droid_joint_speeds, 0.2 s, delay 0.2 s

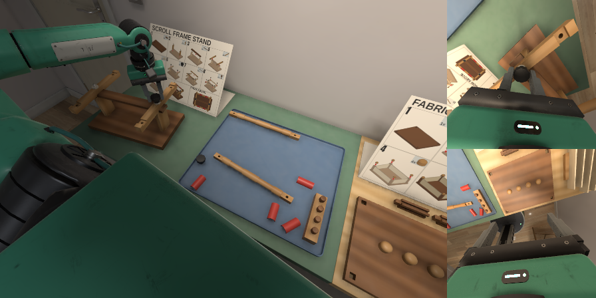R joints 116 65 -93 118 -70 103 -125, 462 -319 388, 0 0 -100, 0 -100 0, 110. L joints 26 95 -35 105 -88 80 67, 441 595 182, 0 0 -100, -82 58 0, 34. Torso joints 668. Base. Head 37 53. Camera 114 46 650, 48 36 -80, 60 -80 0

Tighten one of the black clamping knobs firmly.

[0.00, 0.00, 0.00, 0.00, 0.00, 0.00, 0.00, 0.00, 0.00, -0.01, 0.00, -0.02, 0.00, 0.00, -1.82, 0.78, 0.001, 0.000, 0.000, 0.00, 0.00, 0.00]
